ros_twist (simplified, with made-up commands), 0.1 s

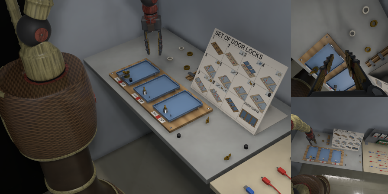R 560 215 934, 0 0 -100, 92 -39 0, 43. Base. Camera 86 -1443 1959, 19 77 -61, 95 -31 -10

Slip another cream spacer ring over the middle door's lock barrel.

twist: {linear: {x: 0.202, y: 0.102, z: -0.027}, angular: {x: 0.04, y: 0.05, z: -0.72}}
gripper: {position: 0.043}
cmd_vel: {linear: {x: 0.000, y: 0.000}, angular: {z: 0.00}}
